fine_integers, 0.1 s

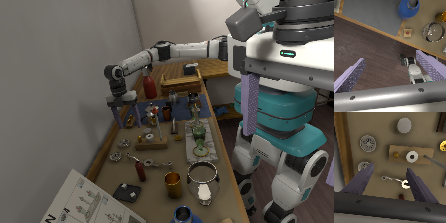R 570 -324 970, -1 1 -100, -80 60 1, 82. L 455 333 1208, 0 0 -100, 0 -100 0, 128. Base. Camera 701 478 1430, -34 -82 -47, -88 45 -16
56981,-32362,97004,-14039,28104,191,8211,45513,33289,120784,31414,14,19,12800,0,0,0

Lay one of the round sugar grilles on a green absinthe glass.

59214,-36890,96409,-12240,28930,26,8211,45510,33292,120780,31415,14,7,12800,-1,5,4
